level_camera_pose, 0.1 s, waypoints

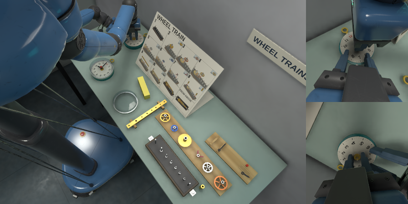R -129 914 946, 0 100 0, -100 0 -2, 26. L -176 913 955, 74 66 -15, -20 0 -98, 50. Base. Camera 955, -1 88 47, 100 1 0
R468729486500600500400500498026 L456728489574566485480500402050 B500500500

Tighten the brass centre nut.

R468729487500600500401500486026 L456730488573567485480500402050
